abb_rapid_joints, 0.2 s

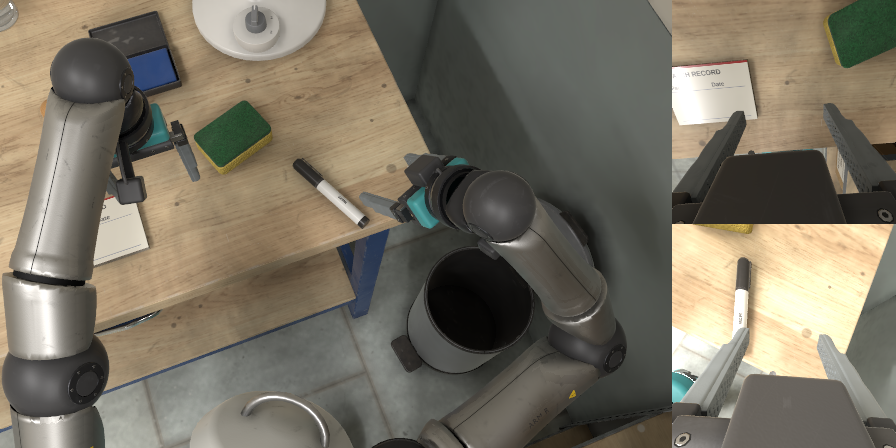R joints 61 76 -12 117 93 -102 14, 378 -312 962, 59 18 -79, 36 -93 6, 70. L joints 131 -14 -135 25 153 -108 32, 461 -29 996, 0 0 -100, 0 -100 0, 80. Torso joints 10. Camera 82 -114 1708, 33 -14 -93, -35 -94 1
T_ROB_R: MoveAbsJ [61.1,76.0,-12.2,117.1,93.2,-101.6,13.9], vmax, fine, tool0;
T_ROB_R: g_MoveTo 70.0;
T_ROB_L: MoveAbsJ [130.8,-13.5,-134.8,25.1,153.2,-107.6,31.9], vmax, fine, tool0;
T_ROB_L: g_MoveTo 80.0;
Set_torso [10.2];

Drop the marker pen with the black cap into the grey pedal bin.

T_ROB_R: MoveAbsJ [67.8,72.9,-18.0,120.9,96.0,-102.6,20.5], vmax, fine, tool0;
T_ROB_L: MoveAbsJ [130.8,-13.5,-134.8,25.2,153.2,-107.5,32.0], vmax, fine, tool0;
